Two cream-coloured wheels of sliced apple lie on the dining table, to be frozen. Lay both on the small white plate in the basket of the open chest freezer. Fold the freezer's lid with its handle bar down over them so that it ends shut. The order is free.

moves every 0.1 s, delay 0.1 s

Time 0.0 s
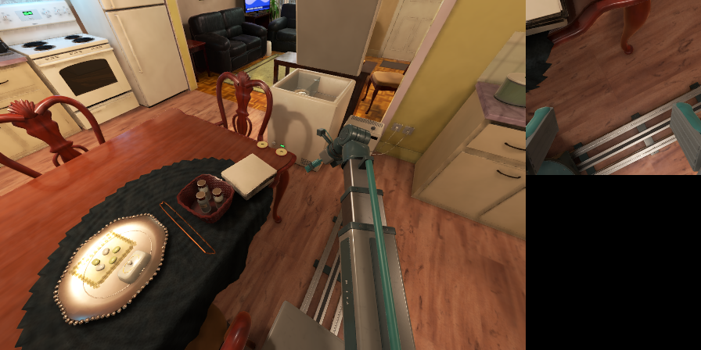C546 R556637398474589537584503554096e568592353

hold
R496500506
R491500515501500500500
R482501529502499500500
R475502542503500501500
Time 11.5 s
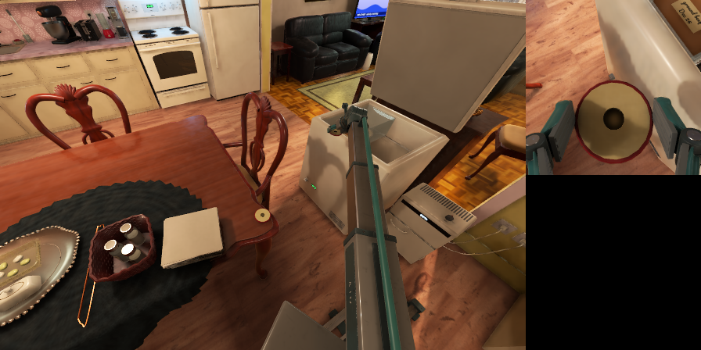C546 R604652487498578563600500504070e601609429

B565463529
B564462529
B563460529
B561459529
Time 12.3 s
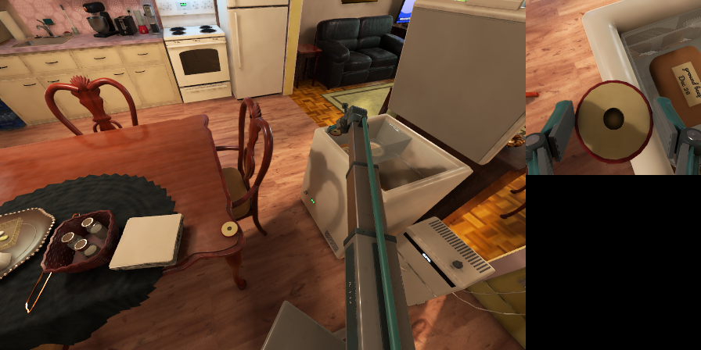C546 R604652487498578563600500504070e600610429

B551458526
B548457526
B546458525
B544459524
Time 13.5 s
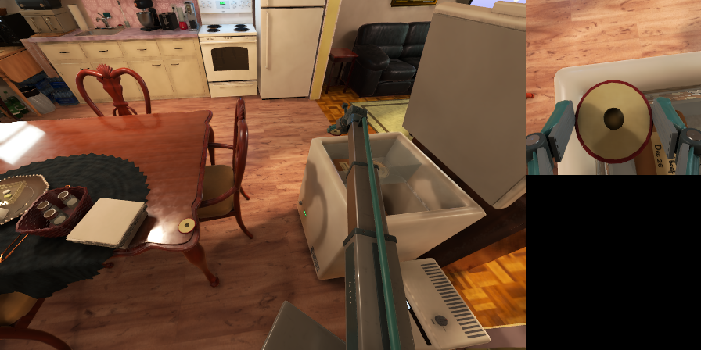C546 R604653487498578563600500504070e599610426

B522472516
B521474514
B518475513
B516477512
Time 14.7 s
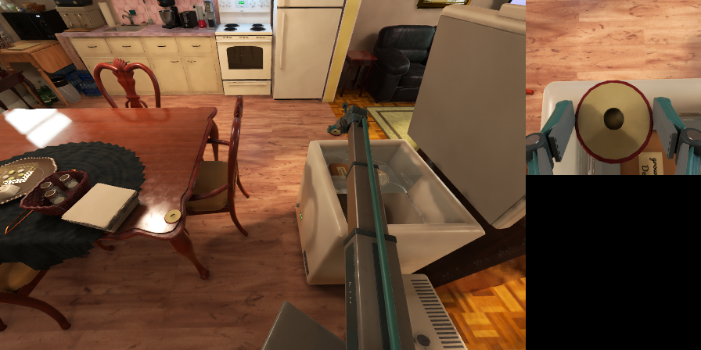C546 R604652487498578563600500504070e599610427

hold
hold
hold
hold
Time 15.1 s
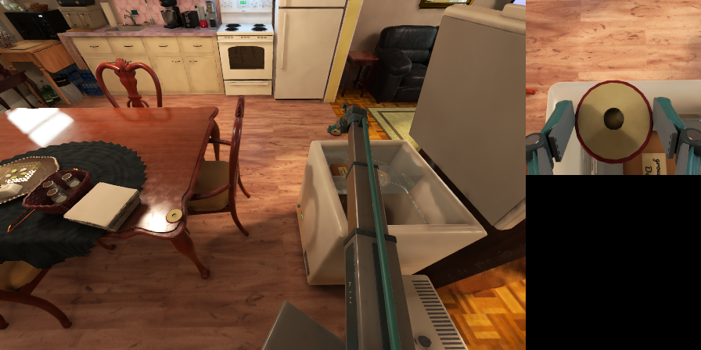C546 R604652487498578563600500504070e599610427

hold
hold
R509500497500501500500
R520500493500502500500
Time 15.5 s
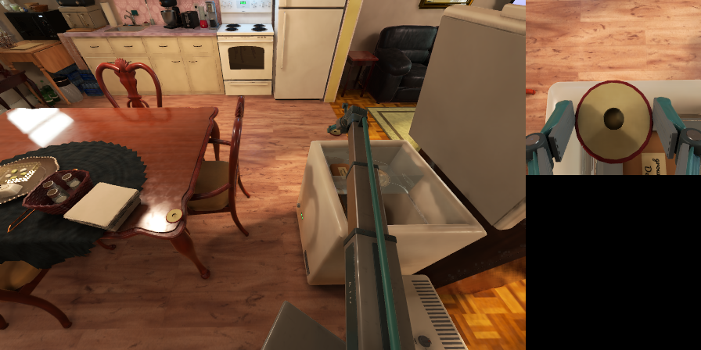C546 R604652487498578563600500504070e599610427

R535501487498504500500
R547502483497506500500
R556503480495508500500
R560504478494508500500
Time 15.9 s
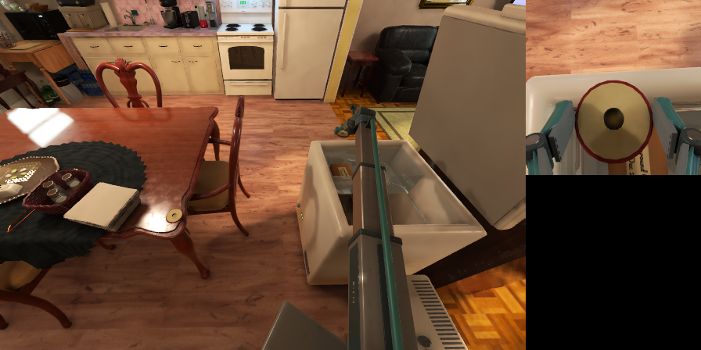C546 R618653482502580561600500498070e610609423

R562505477494509501500
R562507477494509501500
R562510477493509501500
R561513477493509501500
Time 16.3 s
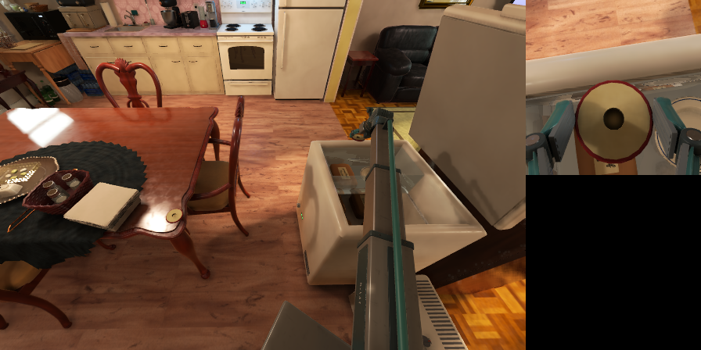C546 R639655474507584554599500488070e626609420

R560517478493509501500
R559520478493509501500
R557526479493508501500
R553531480494508501500
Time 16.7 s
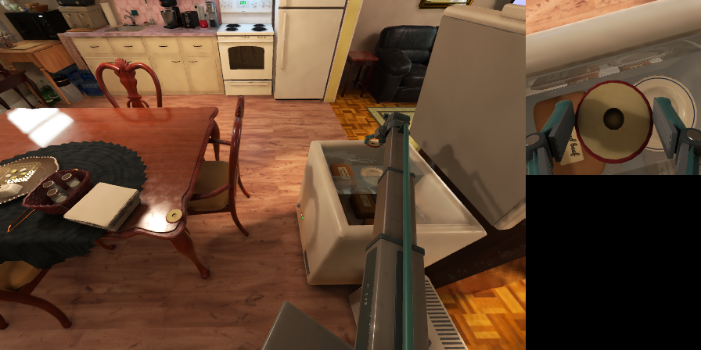C546 R658662467510588547597500478070e642613418

R545536483495506501500
R536539487496505501500
R524536491
R514530495498502500500
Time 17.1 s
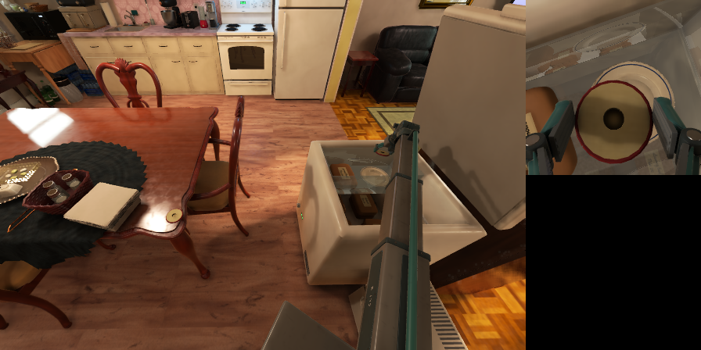C546 R672674462512590542596500472070e653622417

R506520497
R503510499
hold
hold
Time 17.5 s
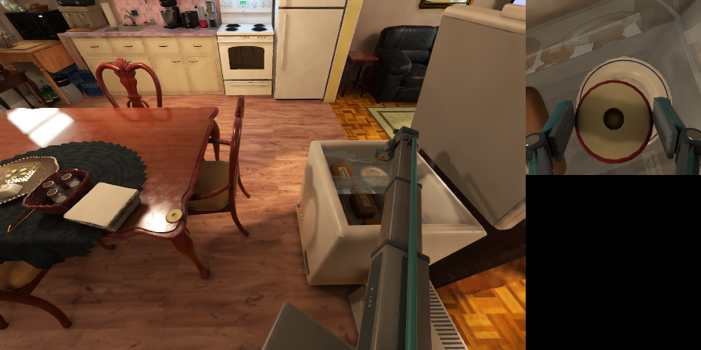C546 R673679462512591541596500471070e654627417

hold
R502511499
R504523498499501500500
R507542496496501501500
R508554496494501502500
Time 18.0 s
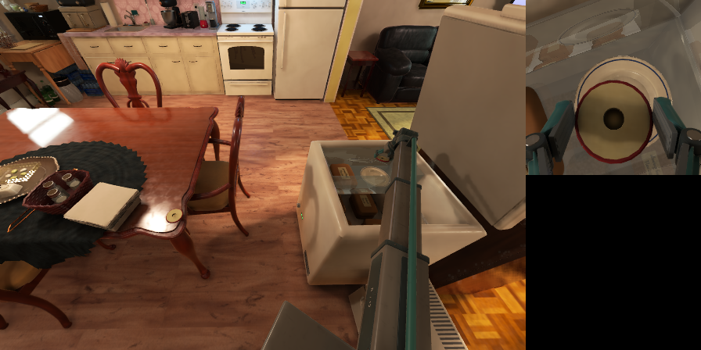C546 R674683461513591540596500470070e655632417

R508561496493501503500
R506561496494501502500
R504554497
R502546498498500501500
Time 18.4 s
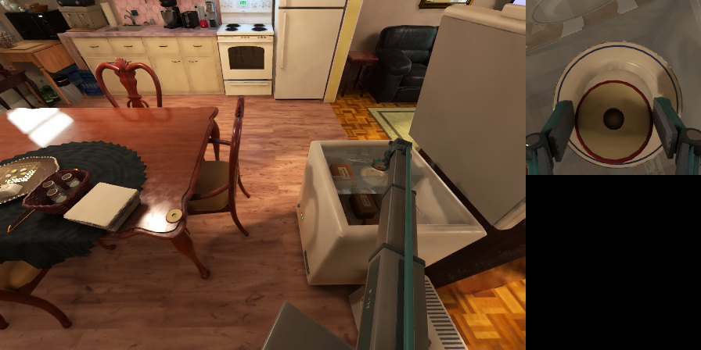C546 R677703460511594533595500469070e658649420

R501536498499500500500
R500527498
R499520498
R499515499
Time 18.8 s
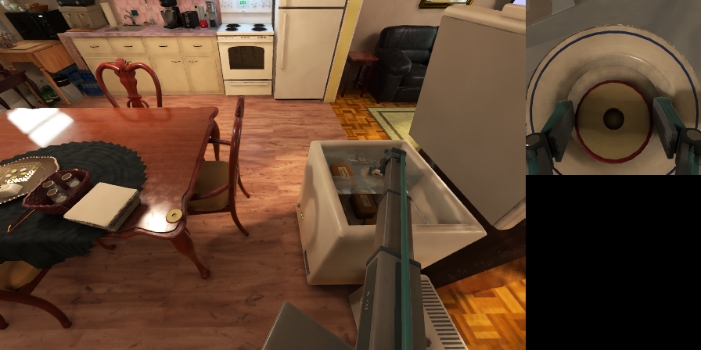C546 R677714459510594532595500469070e659656420

hold
R500505500500500500514
hold
hold
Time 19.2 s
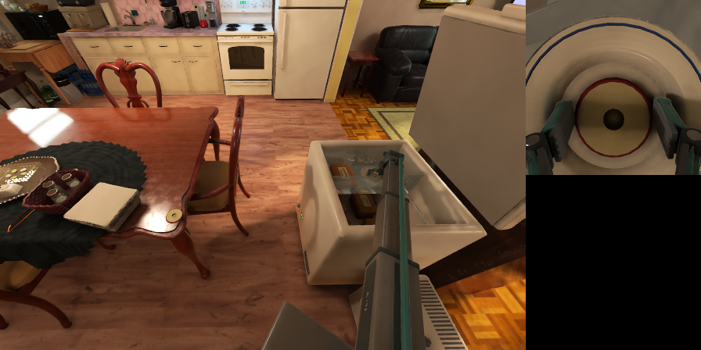C546 R677718459511594532595500469070e658660419

hold
R500499500
hold
hold
hold
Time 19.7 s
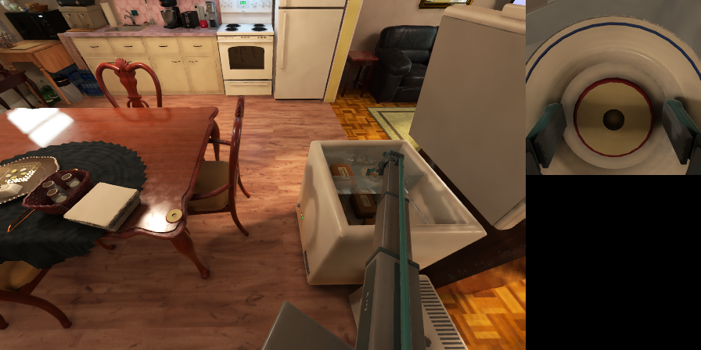C546 R677718459511594532595500469084e659660419

R499489500
R498477499
R493461497
R487451495501499500500
R478445493501498500500
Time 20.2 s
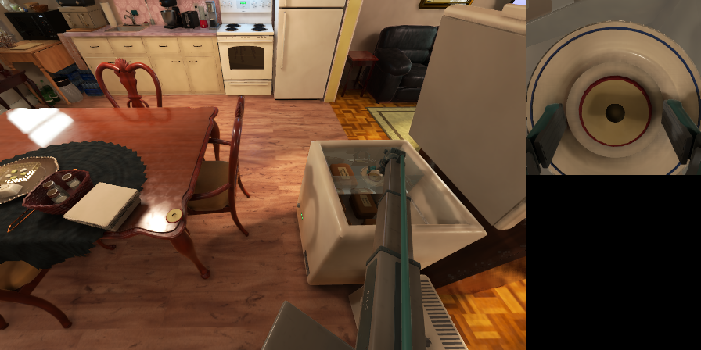C546 R676710458511594532595500469084e657650418

R472443491502497499500
R469450490
R471459491501498500500
R480474494
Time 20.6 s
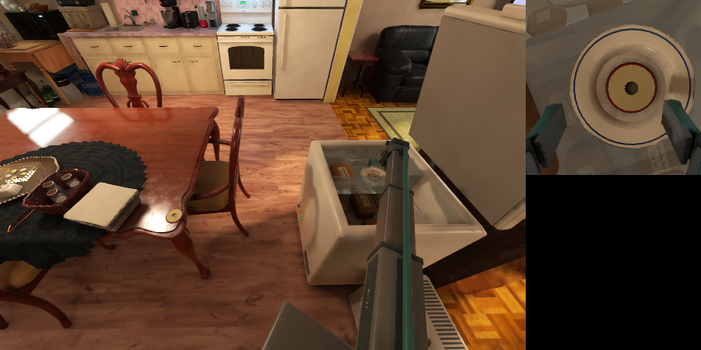C546 R667692455510593534596500472084e648635414

R489487497
R496497499500499500500
hold
R500500500
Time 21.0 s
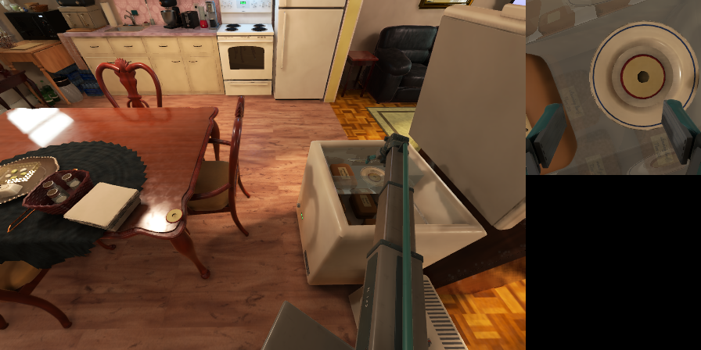C546 R663687454510593534596500473084e645632413

hold
R494494498
R483483495501499500500
R469471490501497500512
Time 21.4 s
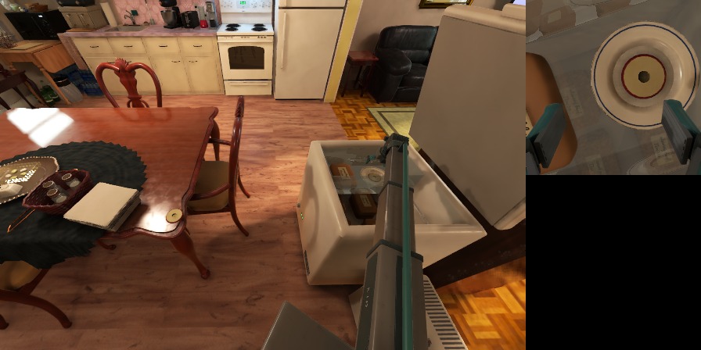C546 R661685454510593535596500474084e644631412

R457462486502496500500
R447460483502495499500
R442462481502495499500
R439465480502494499500
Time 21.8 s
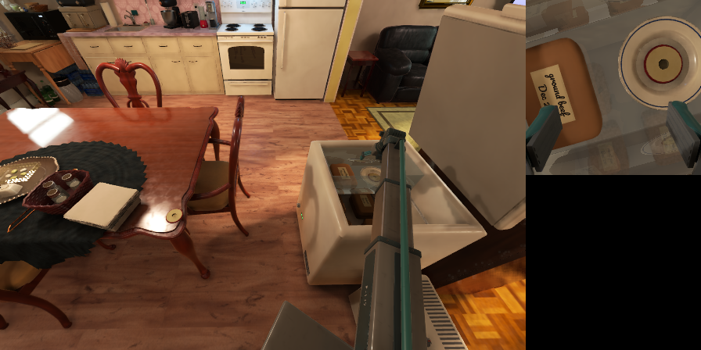C546 R645672449509592537598500479096e630620405

R437469479502494500500
R435473479502493500500
R433478478502493500500
R432482477502493500500
